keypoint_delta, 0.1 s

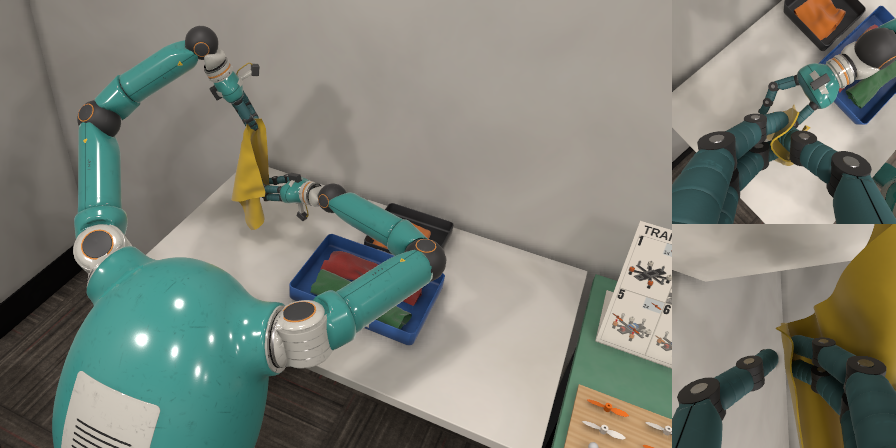R -136 1012 1384, -74 29 61, -63 0 -77, 8, tips 0 -13 146, 12 12 147, -12 12 147. L -162 817 1361, 44 89 7, 29 -7 -95, 0, tips 0 3 146, 12 -5 148, -12 -2 146. Base. Camera 1163, 3 64 77, 100 -5 0

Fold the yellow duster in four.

R498500499495500493506500506t500505500i500494500m500494500 L500500500500500500500500500t500474483i500524487m500519489 B500500500
